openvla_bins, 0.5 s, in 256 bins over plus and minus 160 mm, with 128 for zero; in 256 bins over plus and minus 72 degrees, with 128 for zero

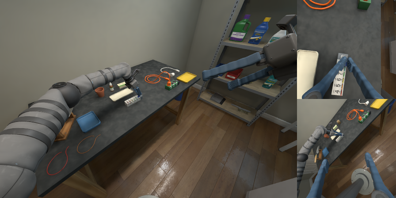R 237 -60 347, -46 23 86, 89 17 43, 124. L -74 -43 831, 32 54 78, 64 48 -60, 0. Camera 1435, 0 -76 -65

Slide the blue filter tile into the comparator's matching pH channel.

128 128 128 128 128 128 255 128 130 130 128 128 128 0
